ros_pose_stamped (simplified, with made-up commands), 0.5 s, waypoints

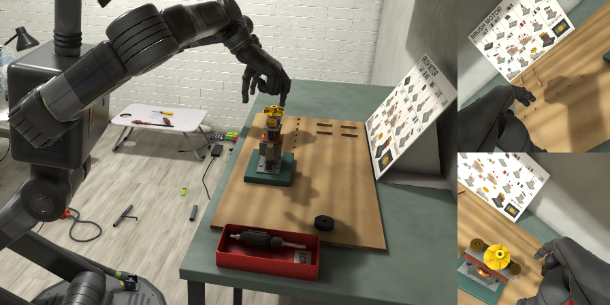R 530 -54 239, 0 1 -100, 98 -19 -1, 50, tips 15 3 125, 15 92 126, 6 43 74, -10 40 65, -21 38 59. L 572 314 134, 1 0 -100, -98 20 -1, 90, tips 15 6 124, 24 -100 125, 7 -99 125, -10 -40 66, -22 -40 59. Base. Camera 452 -1085 601, 0 90 -44, 100 1 2
right_pose: {position: {x: 0.5297, y: -0.0535, z: 0.2385}, orientation: {x: -0.771, y: -0.637, z: -0.002, w: 0.006}}
right_gripper: {position: 0.0496}
right_thumb: {thumb_x: 0.0146, thumb_y: 0.0032, thumb_z: 0.1246}
right_index: {index_x: 0.0147, index_y: 0.0925, index_z: 0.1258}
right_middle: {middle_x: 0.0065, middle_y: 0.0431, middle_z: 0.0739}
right_ring: {ring_x: -0.0097, ring_y: 0.0403, ring_z: 0.0655}
right_little: {little_x: -0.0213, little_y: 0.0384, little_z: 0.0590}
left_pose: {position: {x: 0.5720, y: 0.3135, z: 0.1344}, orientation: {x: -0.634, y: 0.773, z: -0.002, w: 0.002}}
left_gripper: {position: 0.0897}
left_thumb: {thumb_x: 0.0151, thumb_y: 0.0055, thumb_z: 0.1242}
left_index: {index_x: 0.0241, index_y: -0.0995, index_z: 0.1252}
left_middle: {middle_x: 0.0068, middle_y: -0.0987, middle_z: 0.1251}
left_ring: {ring_x: -0.0101, ring_y: -0.0400, ring_z: 0.0661}
left_little: {little_x: -0.0217, little_y: -0.0395, little_z: 0.0592}
base: {forward: 0.0000, left: 0.0000, turn_left: 0.000}

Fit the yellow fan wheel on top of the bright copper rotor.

right_pose: {position: {x: 0.4788, y: -0.1535, z: 0.2508}, orientation: {x: -0.770, y: -0.638, z: 0.002, w: 0.003}}
right_gripper: {position: 0.0617}
right_thumb: {thumb_x: 0.0147, thumb_y: -0.0060, thumb_z: 0.1245}
right_index: {index_x: 0.0147, index_y: 0.0997, index_z: 0.1257}
right_middle: {middle_x: 0.0065, middle_y: 0.0434, middle_z: 0.0734}
right_ring: {ring_x: -0.0097, ring_y: 0.0404, ring_z: 0.0660}
right_little: {little_x: -0.0212, little_y: 0.0388, little_z: 0.0594}
left_pose: {position: {x: 0.5721, y: 0.3138, z: 0.1342}, orientation: {x: -0.635, y: 0.773, z: -0.002, w: 0.002}}
left_gripper: {position: 0.0895}
left_thumb: {thumb_x: 0.0153, thumb_y: 0.0052, thumb_z: 0.1242}
left_index: {index_x: 0.0240, index_y: -0.0991, index_z: 0.1252}
left_middle: {middle_x: 0.0068, middle_y: -0.0988, middle_z: 0.1250}
left_ring: {ring_x: -0.0102, ring_y: -0.0401, ring_z: 0.0657}
left_little: {little_x: -0.0210, little_y: -0.0397, little_z: 0.0586}
base: {forward: -0.0002, left: 0.0000, turn_left: 0.000}
